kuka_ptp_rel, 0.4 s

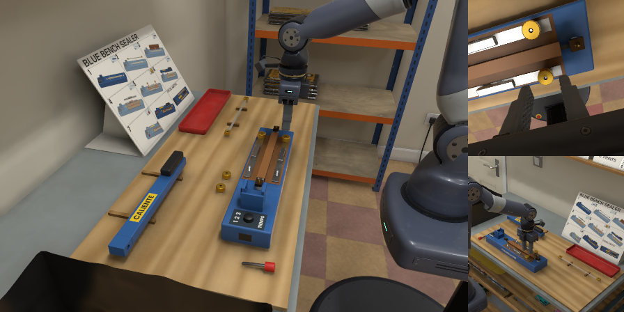R joints 11 22 96 0 63 167, 443 -75 986, 0 1 -100, 3 -100 -1, 34. Torso joints 488. Base. Camera 381 759 1408, 20 -82 -54, -97 -25 2

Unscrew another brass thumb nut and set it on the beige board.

PTP_REL {A1 -0.08, A2 2.60, A3 2.49, A4 0.02, A5 -5.09, A6 0.06}
